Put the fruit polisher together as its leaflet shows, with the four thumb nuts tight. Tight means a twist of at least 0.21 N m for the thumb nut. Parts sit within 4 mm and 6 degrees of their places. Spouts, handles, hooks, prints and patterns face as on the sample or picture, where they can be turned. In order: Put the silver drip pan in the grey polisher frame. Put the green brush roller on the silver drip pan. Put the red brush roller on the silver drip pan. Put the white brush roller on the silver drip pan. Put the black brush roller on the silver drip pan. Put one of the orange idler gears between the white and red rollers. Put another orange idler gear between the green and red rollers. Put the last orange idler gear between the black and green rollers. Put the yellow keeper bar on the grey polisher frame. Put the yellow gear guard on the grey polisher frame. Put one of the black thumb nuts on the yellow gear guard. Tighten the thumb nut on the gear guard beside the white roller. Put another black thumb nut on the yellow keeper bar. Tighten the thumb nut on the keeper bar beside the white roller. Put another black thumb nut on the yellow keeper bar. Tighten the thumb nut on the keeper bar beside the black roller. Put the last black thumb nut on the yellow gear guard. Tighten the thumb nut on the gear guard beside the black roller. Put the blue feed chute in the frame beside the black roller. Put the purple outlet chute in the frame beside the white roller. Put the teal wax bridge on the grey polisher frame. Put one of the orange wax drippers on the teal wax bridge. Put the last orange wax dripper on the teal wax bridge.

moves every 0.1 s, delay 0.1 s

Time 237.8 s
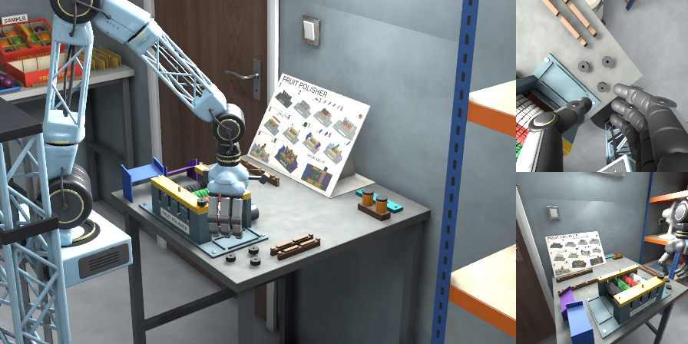C524 R482751740500600501486501401033t500470676i530527678m500527678r470527678e399600733

R501532499
R500522500
R499512500
R499507500
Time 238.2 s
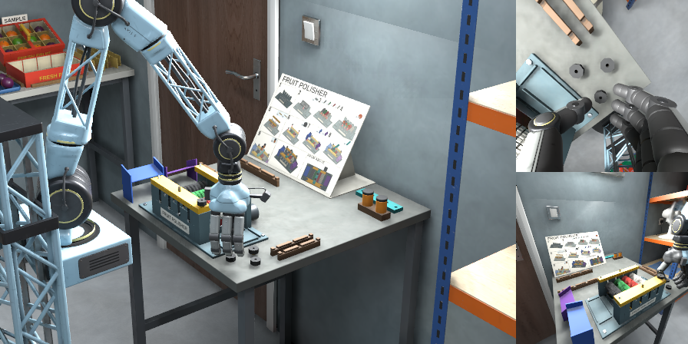C524 R483762739500600500486500401033t500470676i530527678m500527678r470527678e410602736

R500503500
hold
hold
hold
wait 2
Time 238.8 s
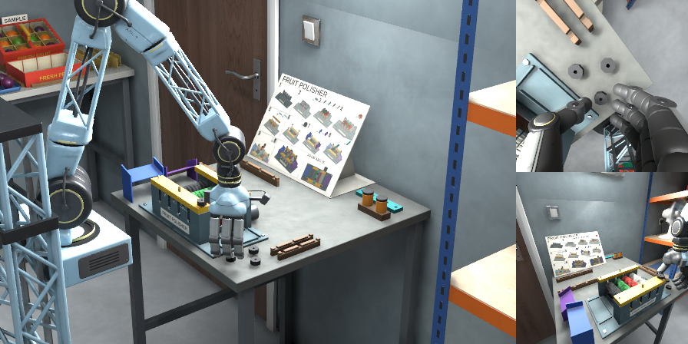C524 R483763740500600500486500401033t500470676i530527678m500527678r470527678e412603736

hold
hold
R500501500
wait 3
Rt500499500i500501500m500501500r500501500
R500502501
R500504502
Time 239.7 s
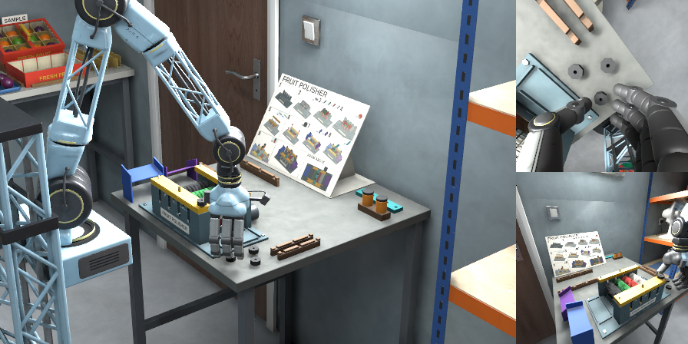C524 R483764740500600500486500401034t500470676i530527678m500527678r470527678e412603736

R500506502
R500506501
R500506500
R500506500500501500500
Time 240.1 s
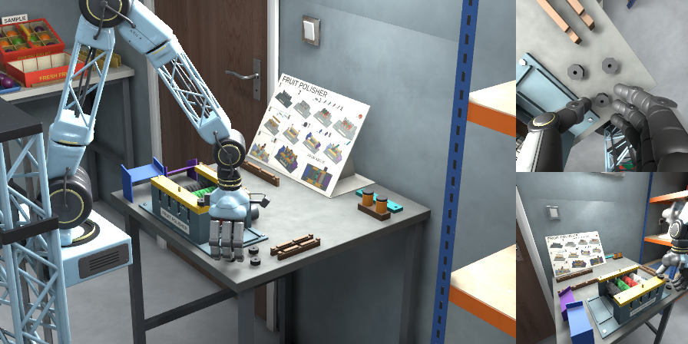C524 R482766740500600500486500401035t500470676i530528678m500528678r470528678e414603737

R500506500
R500506500
R500506500
R500506500
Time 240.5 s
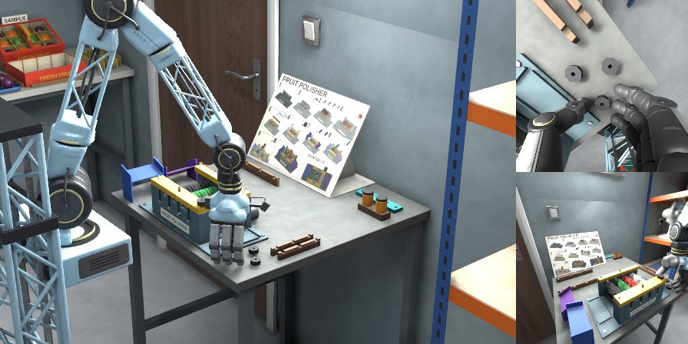C524 R483769740500600500485500401035t500470676i530528678m500528678r470528678e417604737

R500506500
R500500500
hold
hold
